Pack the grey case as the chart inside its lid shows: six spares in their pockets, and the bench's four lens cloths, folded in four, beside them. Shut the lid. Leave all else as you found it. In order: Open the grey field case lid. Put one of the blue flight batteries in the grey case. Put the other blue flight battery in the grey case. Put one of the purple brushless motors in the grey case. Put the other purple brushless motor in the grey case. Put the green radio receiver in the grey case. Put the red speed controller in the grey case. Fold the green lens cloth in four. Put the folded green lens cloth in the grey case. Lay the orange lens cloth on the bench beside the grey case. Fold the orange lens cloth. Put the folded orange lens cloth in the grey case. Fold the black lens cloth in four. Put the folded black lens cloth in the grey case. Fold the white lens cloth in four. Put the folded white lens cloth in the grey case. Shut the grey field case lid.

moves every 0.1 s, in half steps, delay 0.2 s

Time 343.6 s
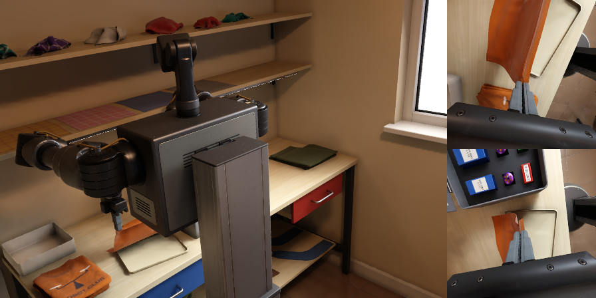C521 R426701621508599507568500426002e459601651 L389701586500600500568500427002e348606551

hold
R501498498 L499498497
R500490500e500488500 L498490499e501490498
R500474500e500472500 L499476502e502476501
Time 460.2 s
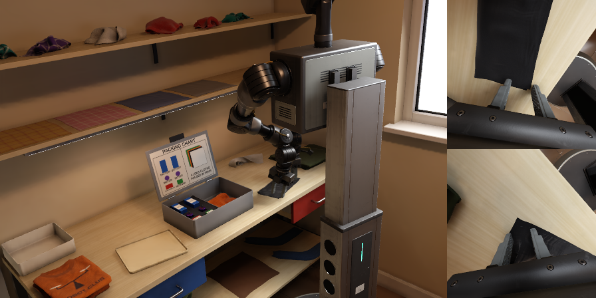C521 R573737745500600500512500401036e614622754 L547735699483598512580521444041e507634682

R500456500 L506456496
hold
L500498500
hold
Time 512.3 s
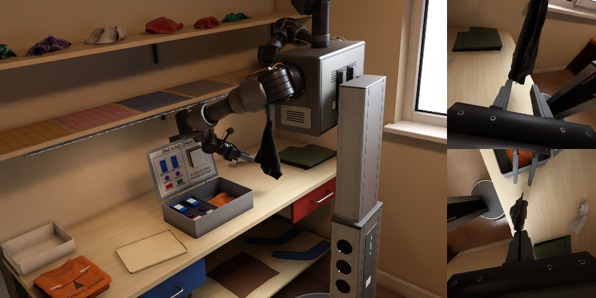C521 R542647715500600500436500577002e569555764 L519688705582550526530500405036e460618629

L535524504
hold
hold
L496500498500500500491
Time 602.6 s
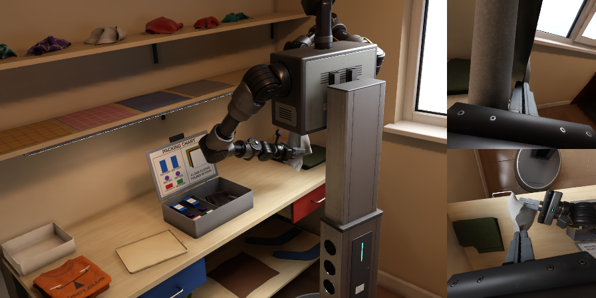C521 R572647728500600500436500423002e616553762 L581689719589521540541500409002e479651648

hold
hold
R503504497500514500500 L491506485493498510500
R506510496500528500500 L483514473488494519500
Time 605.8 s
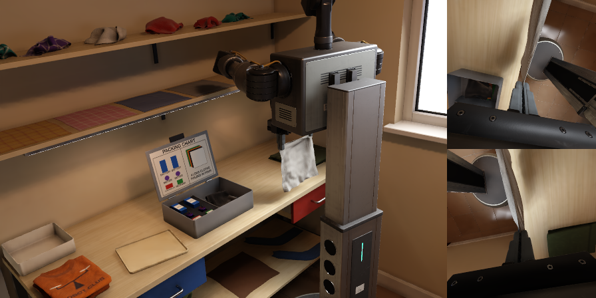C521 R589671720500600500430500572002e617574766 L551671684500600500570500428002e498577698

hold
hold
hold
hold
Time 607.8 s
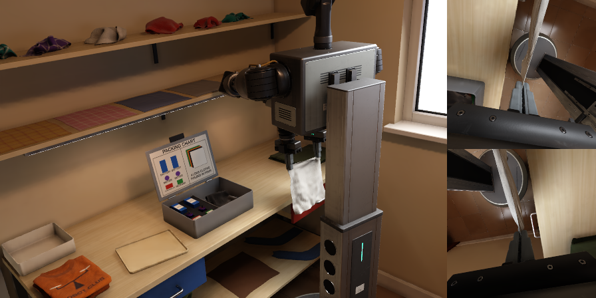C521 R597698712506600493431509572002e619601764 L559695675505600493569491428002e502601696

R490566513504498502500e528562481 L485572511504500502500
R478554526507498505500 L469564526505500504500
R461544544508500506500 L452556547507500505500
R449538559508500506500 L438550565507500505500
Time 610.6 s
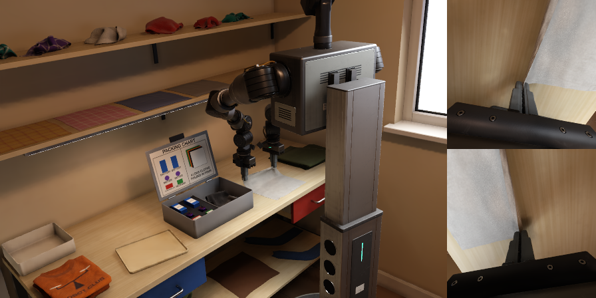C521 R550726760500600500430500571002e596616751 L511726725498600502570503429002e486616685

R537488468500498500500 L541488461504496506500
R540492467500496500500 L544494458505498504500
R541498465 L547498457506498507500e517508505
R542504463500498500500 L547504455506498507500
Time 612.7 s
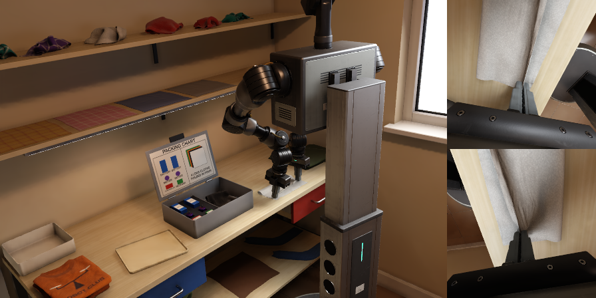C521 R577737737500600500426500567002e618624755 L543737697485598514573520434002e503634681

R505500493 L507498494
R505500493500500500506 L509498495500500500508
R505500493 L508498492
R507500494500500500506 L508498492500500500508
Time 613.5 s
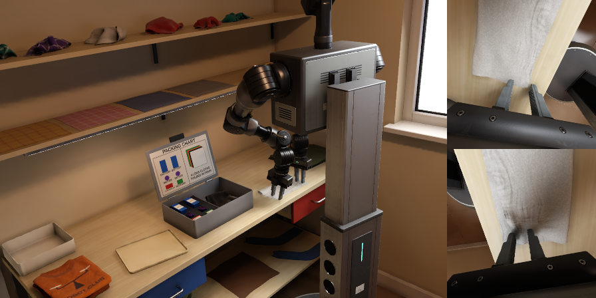C521 R580738735500600500426500567024e620625755 L546736695485598514573520434032e504634681

R503500497 L504498495
R503498499 L502496496
R501488498 L501488498
R500476500e497480512 L502476496
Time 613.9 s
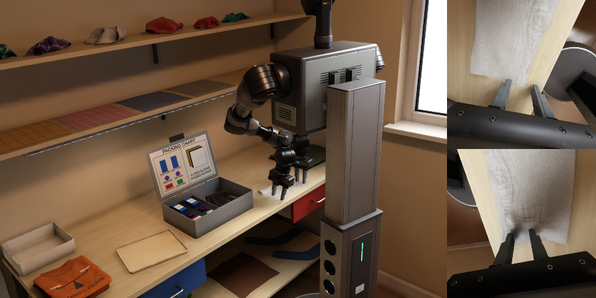C521 R581738735500600500426500567030e621625755 L547736694485598514573520434040e504635681

R500458500 L504462495
R498446499500498500512 L504450495500500500506
R497460503500484500500 L493444495498502499500
R496484505500470500500 L483444493497504497500e472456519
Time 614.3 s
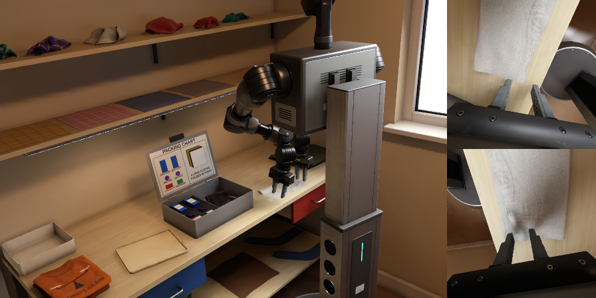C521 R581733734500600500426500567030e621622757 L547731693485598514573520434040e504633682

R496500505500462500500 L473446491495504496500e468442523
R491502507500460500500 L472448490495504496500
R492500508500460500500e500502500 L471452487495504496500e454468500
R495500507500462500500e506506501 L471456487496504494500e449476491
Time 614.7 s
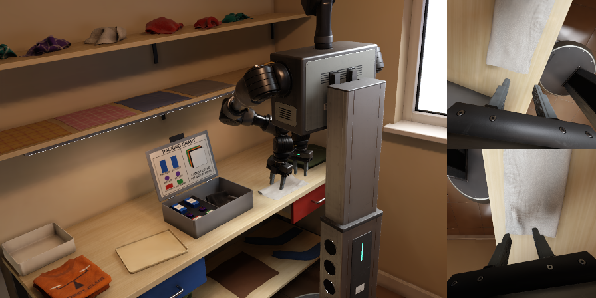C521 R580728735500600500415500553042e620617759 L545719691487598512572518432046e499625686

R498500506499462502500e502500501 L469464487495506496500
R493500506499460502500 L469470487495506496500
R493500506499460502500 L467480486495504496500
R494500504500462500500e503504499 L462488486495504496500
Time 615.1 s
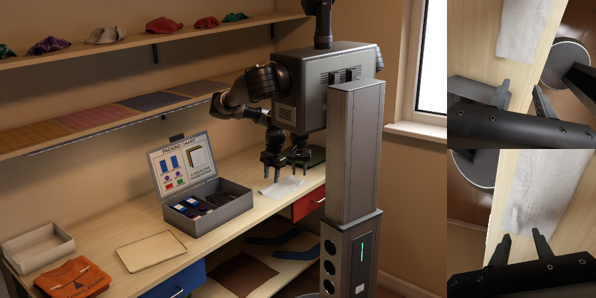C521 R579729737499600500404499527042e620617759 L538710689491599510570513430046e489618686

R493500506502462501500 L461492484495504496500
R495500507502462501500 L460490483
R495500507499462502500 L458492480496502498500
R496500505499462502500e500500500 L457494479496502498500
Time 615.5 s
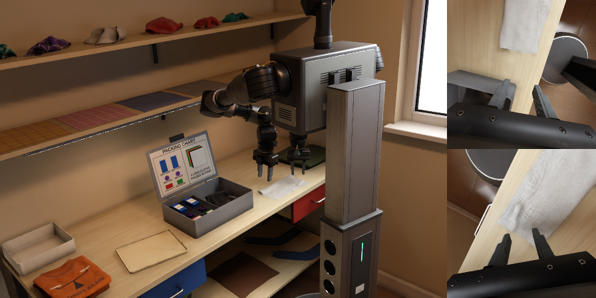C521 R577729738499600499400499498042e619617759 L531707686494600507568509427046e479615682

R495500507500460500500e505506498 L453494478495502496500
R495500507500460500500 L450494479497504497500
R496502505500460500500 L451494477496504498500
R493500506501462503500 L449496476496502498500
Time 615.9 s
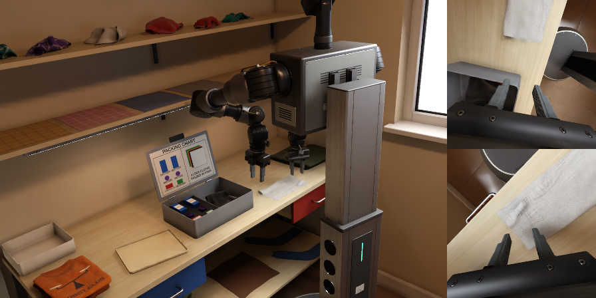C521 R576729739498600499405498470042e619617759 L522705681496600504567506426046e468613675

R493500506499462502500e500500500 L446496475497502497500
R495500507500462500500e503504499 L446496473497502497500
R496500505500460500500 L443498471496504498500
R494500504499462502500 L446500473496504498500
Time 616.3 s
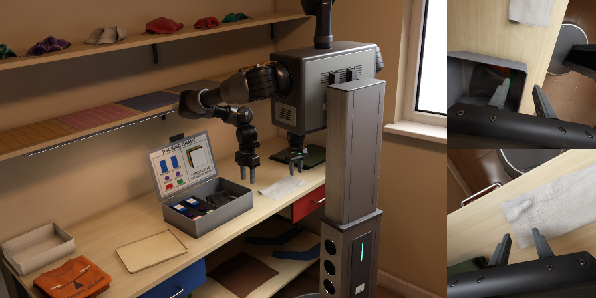C521 R575729741498600498417497445042e618616759 L511704676498600502565503424046e457610665

R496500505500476500500 L466500483
L487500495
hold
hold
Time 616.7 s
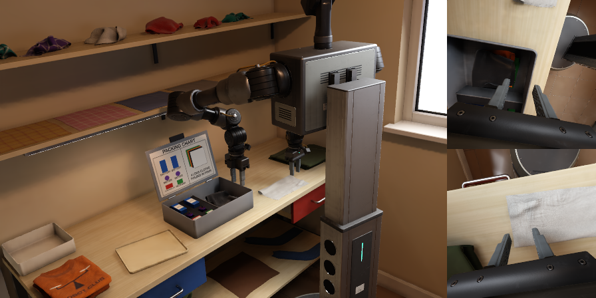C521 R574729741498600498433497426042e616615759 L501704671500600500563500423046e449608655

hold
hold
R503510497500506500500
R508520497500512500500
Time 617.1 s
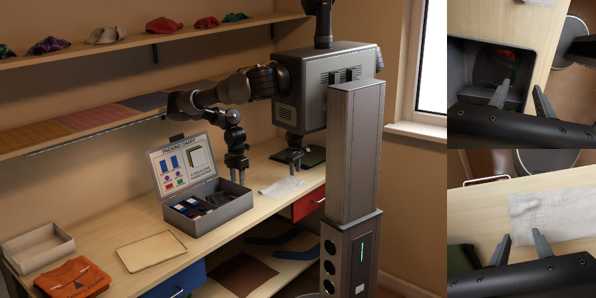C521 R574729742499600498433497426042e616615759 L501704671500600500563500423046e449608655

R512526498500516500500
R512528498499514502500
R506528501501510503500
R503528499
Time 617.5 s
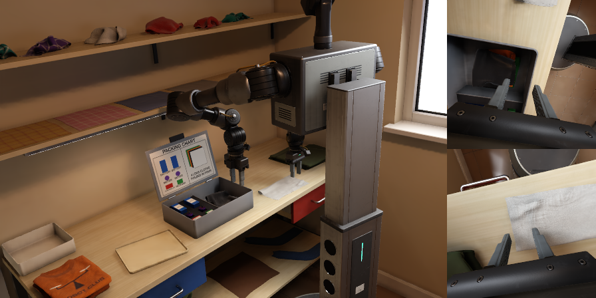C521 R576732741499600498428497431042e617618758 L501704671500600500564500423046e449608655

R498522499500500500500
R499516497
hold
R500502500500500500493
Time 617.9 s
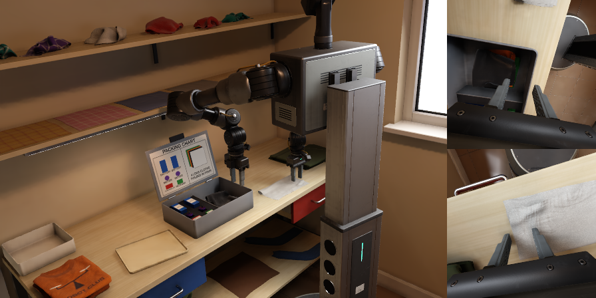C521 R576738741498600498425497434042e618622756 L501704671500600500564500423046e449608655

R499502497
R495502496500500500486
R494502493499500502500
R495502496499500502492
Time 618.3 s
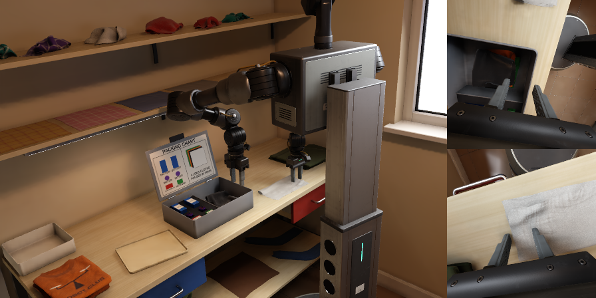C521 R576739741498600498425497434039e617623756 L501704671500600500564500423046e449608655

R495502496
R495502496497500501494
R494502493
R494502493497500501495
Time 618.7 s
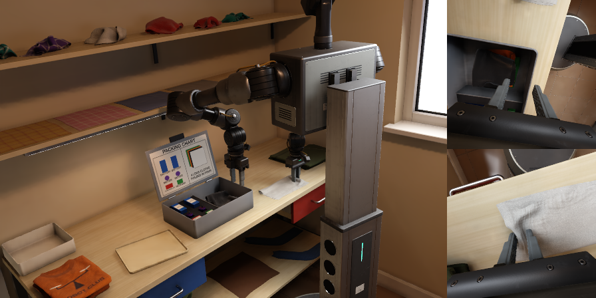C521 R575739740497600498425496434020e617623755 L501704671500600500564500423046e449608655

R494502493498500504500
R493502495498500504495
R495502496499500502495
hold
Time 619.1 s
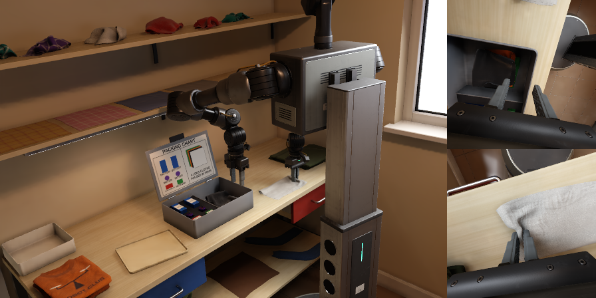C521 R574739739495600496425494434010e617623755 L501704671500600500564500423046e449608655

R499504497
hold
hold
R492484492
R486466487501498498500
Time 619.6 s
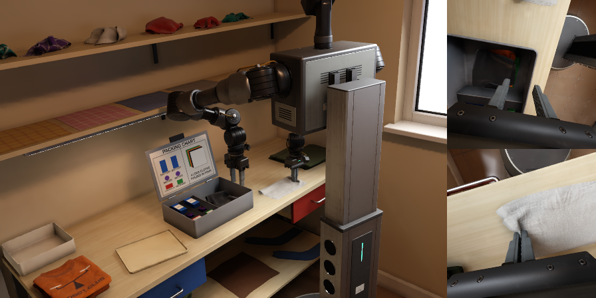C521 R573738738495600496425493434003e617624755 L501704671500600500564500423046e449608655

R480454485
R480456481501498498500
R475458476501498498500e470474505 L501498498
R473464476502498496500
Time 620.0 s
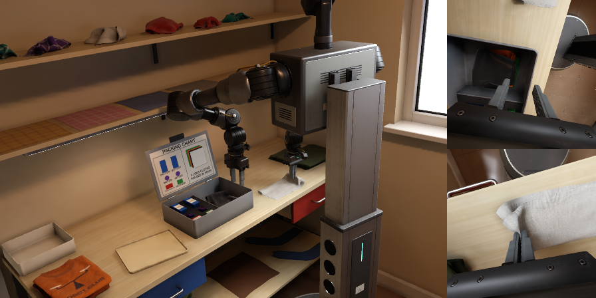C521 R570732736495600496426494433003e616621756 L501704671500600500564500423046e449608655

R470468474
R467472471501498498500
R466476468503496499500
R464482467
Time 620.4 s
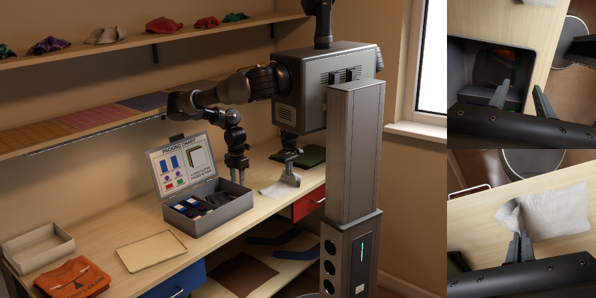C521 R564724730497600497427496432003e609616757 L501704671500600500563500423046e449608655

R465490465501498498500
R462496466501498498500
R462502466502498496500
R462508466
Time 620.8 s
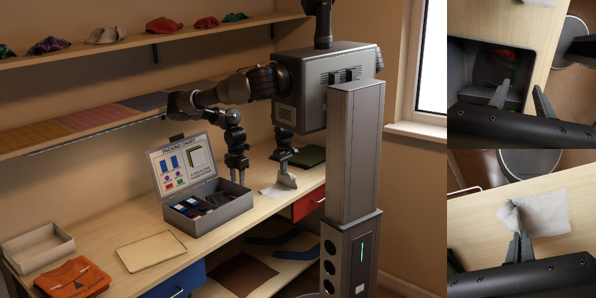C521 R557721723498600498428497431003e601615754 L501704671500600500564500423046e449608655

R466514468503498499500
R468518469
R471524472501498498500
R472528475
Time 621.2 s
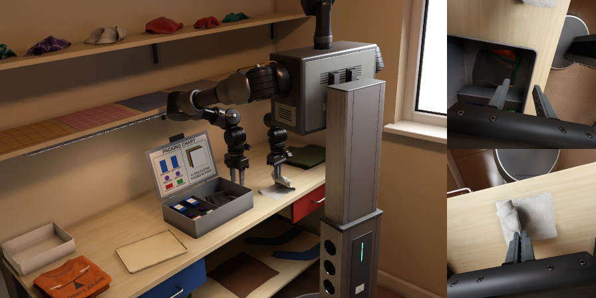C521 R549723717499600500429499430003e592618747 L501704671500600500564500423046e449608655

R473532476
R476536479
R481538483
R486536487
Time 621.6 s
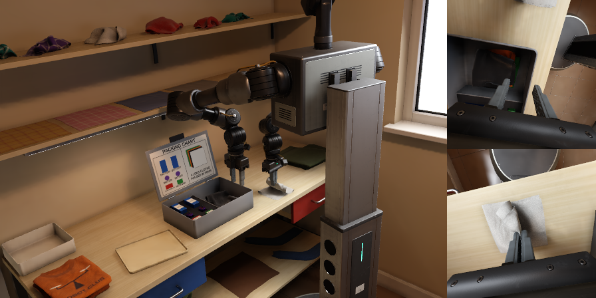C521 R543729711500600499429500429003e585623740 L501704671500600500564500423046e449608655

R492524492
R497508497
hold
hold
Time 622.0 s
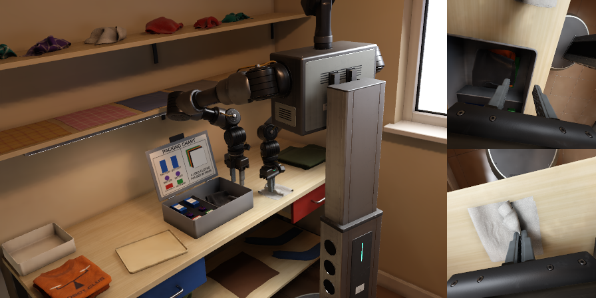C521 R541736709500600500429500429003e582628734 L501704671500600500564500423046e449608655

R498498506
R496498509500500500508
R491500505498500504500
R491502496495500507515
R491502492492500508500
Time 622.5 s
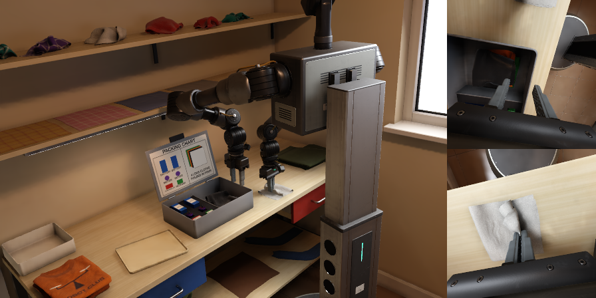C521 R541735710500600500429500429007e582627734 L501704671500600500564500423046e449608655

R491500490492500509510
R490500487489500511500
R490500487489500511504
R486498487492500509500
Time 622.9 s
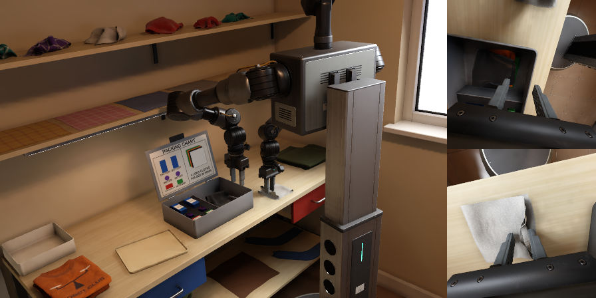C521 R538736709495600495430493429032e584628736 L501704671500600500564500423046e449608655

R484498487492500508500
R485498485496500505500e494498498
R487500486
R487500486 L500500500
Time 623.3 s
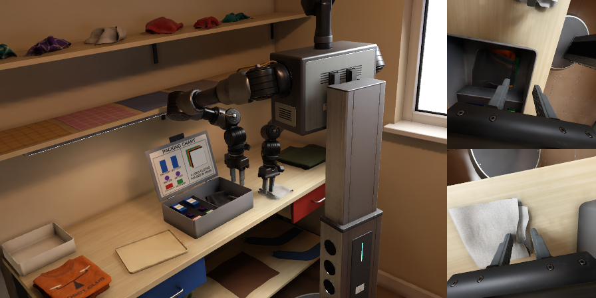C521 R536735706489599488430484430036e587629737 L501704671500600500564500423046e449608655

R487500486
R486500487
R488500488
R488498486
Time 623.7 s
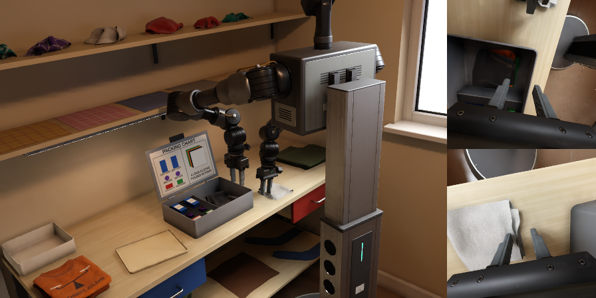C521 R533735703488598488430483430036e584629735 L501704671500600500564500423046e449608655

R487496486
R489488491
R493478495
R501460503503500497500
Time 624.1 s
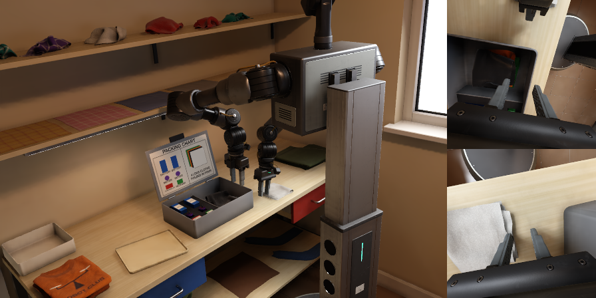C521 R530735700488599488430483430036e582629732 L501704671500600500564500423046e449608655

R511444509504500495500
R516438513
R520442515501500498500
R513464510
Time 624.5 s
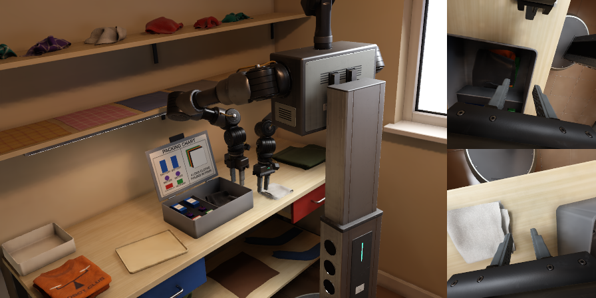C521 R530727700489599490430485430036e581625735 L501704671500600500564500423046e449608655

hold
hold
hold
hold
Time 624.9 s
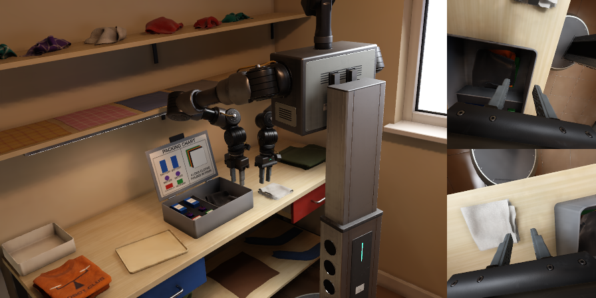C521 R533719702490599490430486430036e583620740 L501704671500600500564500423046e449608655

R519498521498514499521 L510500513500498500511
R539496541497530497500 L521500528
R548496551497536497500 L526500537500496500500e526496537
R544496549496536498500 L526498537500496500500
